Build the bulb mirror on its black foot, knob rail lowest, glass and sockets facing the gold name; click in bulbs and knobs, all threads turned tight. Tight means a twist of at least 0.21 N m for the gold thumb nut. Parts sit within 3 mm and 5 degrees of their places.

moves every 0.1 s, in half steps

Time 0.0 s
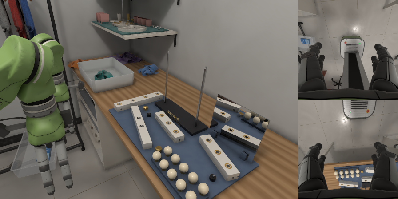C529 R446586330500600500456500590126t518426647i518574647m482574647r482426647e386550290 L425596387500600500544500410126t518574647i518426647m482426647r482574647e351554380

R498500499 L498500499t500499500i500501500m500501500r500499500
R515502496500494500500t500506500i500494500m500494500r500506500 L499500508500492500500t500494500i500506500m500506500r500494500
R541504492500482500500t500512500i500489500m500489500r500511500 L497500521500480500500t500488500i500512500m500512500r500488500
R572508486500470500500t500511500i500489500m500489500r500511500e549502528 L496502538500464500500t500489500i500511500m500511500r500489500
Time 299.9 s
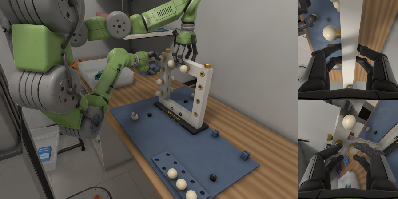C529 R511573472561536571507587451026t518479647i518521646m482521647r482479647e453576358 L544566466502600501583497556026t518523644i518480644m482480644r482523645e470523450

R521540406453466522500
R518542407452464524500
R519542410450466524500
R520544408450466524500
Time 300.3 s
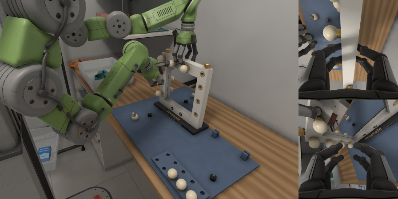C529 R513582451534568565510567426025t518479647i518521646m482521647r482479647e453573353 L544566466502600501583497556026t518523644i518480644m482480644r482523645e470523450

R520546408450466524500
R522546407450466524500
R522544407450466524500
R521544409450466524500
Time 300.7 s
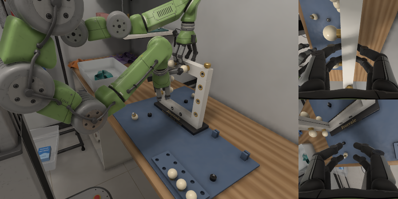C529 R516592430506590542522540411025t518479647i518521646m482521647r482479647e459566358 L544566466502600501583497556026t518523644i518480644m482480644r482523645e470523450

R520546411448466523500
R521548409449468522500
R522548404451468523500
R520550399453470522500
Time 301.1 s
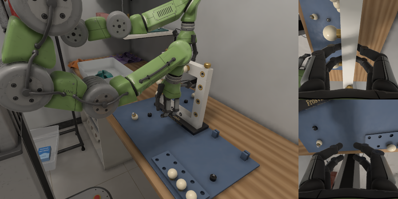C529 R519602409484598507541514410025t518479647i518521646m482521647r482479647e467556362 L544566466502600501583497556026t518523644i518480644m482480644r482523645e470523450

R520552394463476516500
R521554390474484510500
R520554387484492505500
R518556386
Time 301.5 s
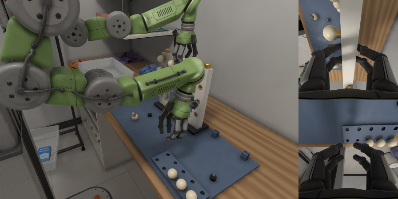C529 R522613385475596487552502414025t518479647i518521646m482521647r482479647e469552360 L544566466502600501583498556026t518523644i518480644m482480644r482523645e470523450

R516554390e483510472 Le502512501
R517552397
R513548427
R508544461
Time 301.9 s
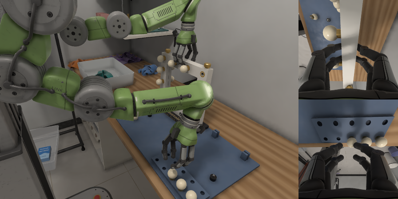C529 R525623364475596486552502414025t518479647i518521646m482521647r482479647e467555355 L544566466502600501583497556026t518523644i518480644m482480644r482523645e470523450

R506528485
hold
hold
hold
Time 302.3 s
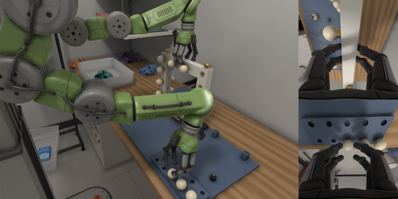C529 R525627362475596485552500414025t518479647i518521646m482521647r482479647e467557354 L544566466502600501583498556026t518523644i518480644m482480644r482523645e471523450

hold
R502518501
R500534500498500499500
R500536500
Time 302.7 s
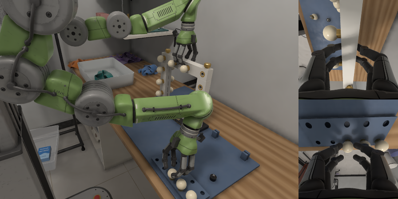C529 R525630362476596485552500414025t518479647i518521646m482521647r482479647e467558354 L544566466502600501583497556026t518523644i518480644m482480644r482523645e471523450

R502528501
R502516501
hold
hold
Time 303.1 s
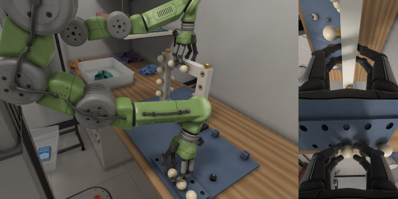C529 R525634362476596485552499415025t518479647i518521646m482521647r482479647e467560354 L544566466502600501583498556026t518523644i518480644m482480644r482523645e471523450

Rt500504500i500497500m500496500r500503500
Rt500506500i500492500m500494500r500505500
Rt500506500i500493500m500494500r500506500
Rt500506500m500494500r500506500
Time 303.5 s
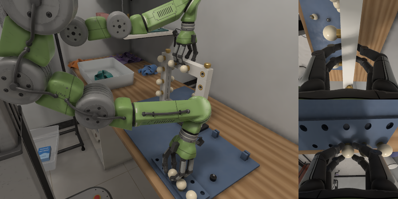C529 R525634362476596485552499414014t518485647i518515647m482516647r482483647e467560354 L544566466502600501583497556026t518523644i518480644m482480644r482523645e471523450

Rt500505500i500495500m500495500r500506500
Rt500509496i500488495m500487494r500512495
Rt500523487i500467481m500466480r500533481
Rt500531479i500457468m500455467r500543468
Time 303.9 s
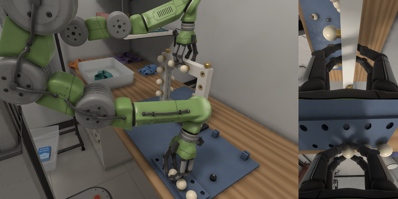C529 R525634362476596485552499415004t519490646i518510645m482513646r482487646e467560354 L544566466502600501583497556026t518523644i518480644m482480644r482523645e471523450

Rt500527483i500464474m500459471r500540472
Rt499520487i500465474
Rt498518488i500465475m500462473
Ri500466475m500463474r500540473
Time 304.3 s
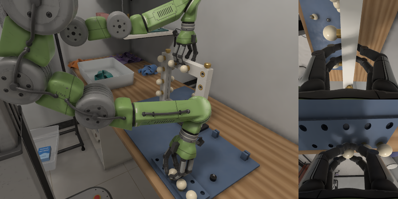C529 R525634362476596485552499414000t520497642i518508644m482510645r482487646e467560354 L544566466502600501583497556026t518523644i518480644m482480644r482523645e471523450

Ri500466476m500463475r500539474
R501496503t498517489
R501474503m500464475
R502450505i500467477
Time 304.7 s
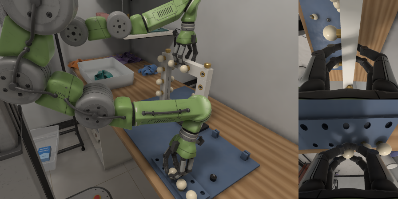C529 R525632362476596485552499414000t520497642i518508644m482510645r482487646e467559354 L544566466502600501583497556026t518523644i518480644m482480644r482523645e471523450

R508442523
R513450546
R523472582496500495500
R532492607492500486500
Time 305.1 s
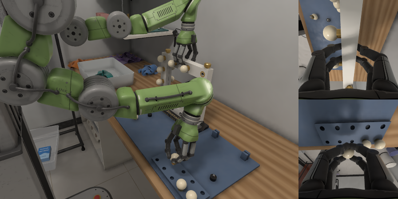C529 R528622372478596484552497415000t520497642i518508644m482510645r482487646e470555357 L544566466502600501583497556026t518523644i518480644m482480644r482523645e471523450

R526500602483502470500
R517502583475504451500
R511502566474502440500
R512502557478500437500
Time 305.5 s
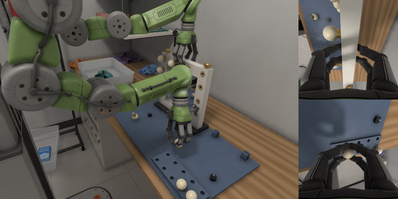C529 R533621389508594467545467417000t520497642i518508644m482510645r482487646e467559363 L544566466502600501583498556026t518523644i518480644m482480644r482523644e471523450

R511504554488498436500
R509506553500494436500
R509504549510490437500
R512504548519486437500
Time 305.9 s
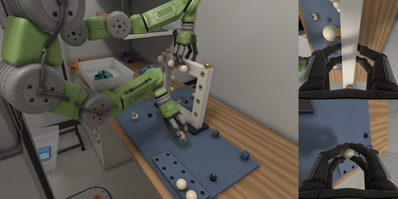C529 R536621401551579466527448419000t520497642i518508644m482510645r482487646e459566360 L544566466502600501583498556026t518523644i518480644m482480644r482523644e471523450

R512506548526480441500
R511506545534476448500
R512506544541472456500
R513506542546466464500
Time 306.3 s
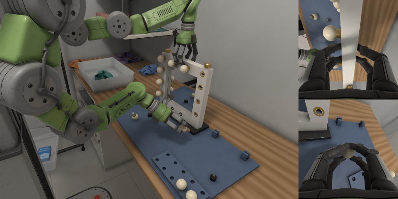C529 R539621412582557493522459411000t520497642i518508644m482510645r482487646e451572350 L544566466502600501583498556026t518523644i518480644m482480644r482523644e471523450

R514506540548462472500
R514506540548460479500
R515506538550458485500
R516504537547458490500
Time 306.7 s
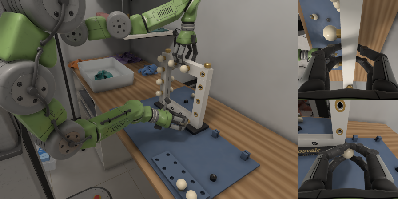C529 R542621422586538535543487410000t520497642i518508644m482510645r482487646e444576341 L544566466502600501583497556026t518523644i518480644m482480644r482523644e471523450

R524504532532470495500
R533502528517484498500
R525502516
hold
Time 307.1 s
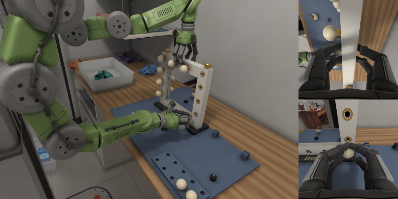C529 R547621428580529553555499417000t520497642i518508644m482510645r482487646e445578344 L544566466502600501583498556026t518523644i518480644m482480644r482523644e471523450

R502502501500498500500
R502502501
hold
hold
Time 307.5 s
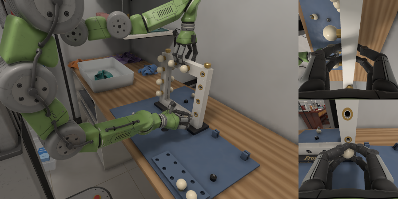C529 R547621428580529553556500417000t520497642i518508644m482510645r482487646e445578344 L544566466502600501583497556026t518523644i518480644m482480644r482523644e471523450

R509502508500510500500
R518502513500516500500
R521498516500516500500
R517500514499512502500
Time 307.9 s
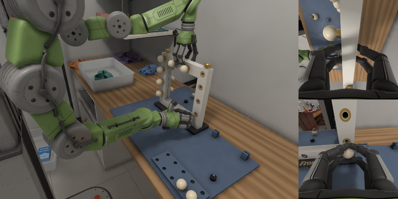C529 R549621429584528546548500412000t520497642i518508644m482510645r482487646e448579347 L544566466502600501583497556026t518523644i518480644m482480644r482523644e471523450

R515502513
R515502511
R510502506
hold
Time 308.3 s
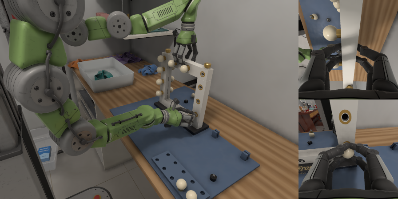C529 R552621431585529544546500411000t520497642i518508644m482510645r482487646e450579349 L544566466502600501583497556026t518523644i518480644m482480644r482523644e471523450

hold
hold
R509502508
R518502513
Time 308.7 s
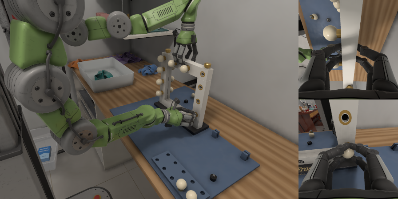C529 R553621432585529544546500411000t520497642i518508644m482509644r482488646e451579350 L544566466502600501583497556026t518523644i518480644m482480644r482523645e471523450

R522502514
R524502518t498518488i500465475m500463474r500539473
R524500518t498520486i500463472m500461471r500541470
R521502516t497522485i500460469m500459468r500543467 L497530501497500505500
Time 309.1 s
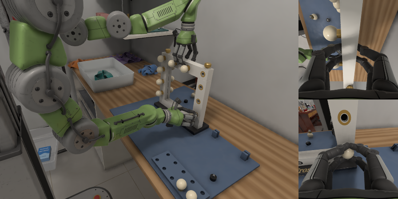C529 R554621432585529544546499411000t521498641i518507643m482509644r482489645e452579351 L544566466502600502583497556026t518523644i518481644m482481644r482523645e471523450

R512502511500502500500t497524482i500458465m500456464r500546463
R505502507t497525481i500457463m500455462r500547461
R498502503
R495500502
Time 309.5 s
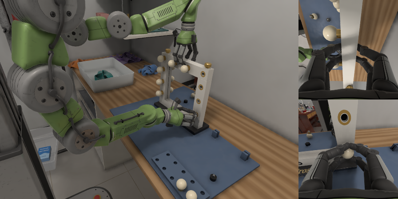C529 R554621432586528543545499411000t521498641i518507643m482508644r482489645e452580351 L545566467502600501583497556026t518523644i518480644m482480644r482523644e471523450

R495500502
R495500502t497525482i500457464m500456464
Rt497524482m500457464r500546462
hold
Rt497524483i500459466m500458466r500545464
Rt498515490i500468478m500467478r500536476
Rt498497501i500492496m500491496r500512494
Rt498483505i500512502m500511502r500493501
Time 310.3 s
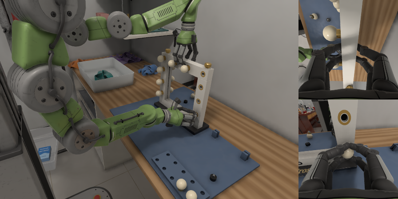C529 R554621432586528543545499411000t521497641i518508644m482508644r482488645e451580351 L544566467502600501583498556026t518523644i518480644m482480644r482523644e471523450

Rt498480505i500515503m500514502r500490501
R496502503t497478506i500517503m500515502r500490501
Rt498483504i500509502m500509502r500493501
Rt499498500i500502500m500502500r500498500
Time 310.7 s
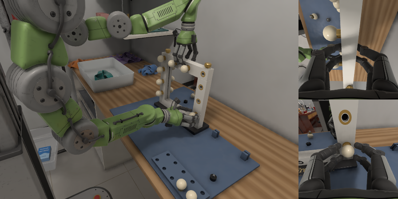C529 R553621432586529543545499411033t518474647i518523647m482523647r482477647e451580351 L544566467502600501583497556026t518523644i518480644m482481644r482523645e471523450

Rt500504499i500498500m500499500r500501500
hold
Rm500499500
hold
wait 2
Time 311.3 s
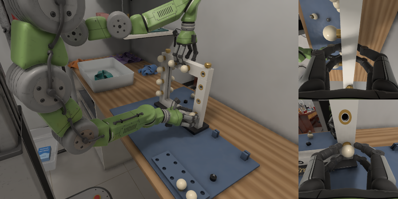C529 R553621432585529543545500411028t518478646i518521647m482522646r482478647e451580351 L544566467502600501583497556026t518523644i518480644m482481644r482523645e471523450

R478494490
R458488476497502501500t500502500i500499500m500499500r500501500
R459488463487510502500t500506498i500491497m500491497r500509497
R471492454476522502500t500501500i500499500m500499500r500501500
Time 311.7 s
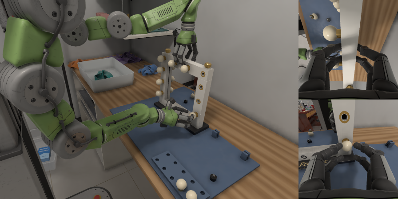C529 R547619427587531539542496410023t518480646i518519646m482520646r482481646e447578345 L544566466502600501583497556026t518523644i518480644m482481644r482523645e471523450

R480496443464534507500
R486502435455540511500
R487504433453540519500
R488504431452538528500
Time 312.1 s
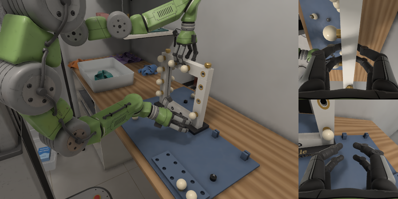C529 R543620412589545505520471406024t518480646i518520647m482520646r482480647e448576345 L544566467502600501583497556026t518523644i518480644m482481644r482523645e471523450

R489502430454534536500
R491502426458532543500
R492502424465528549500
R492502424471522555500
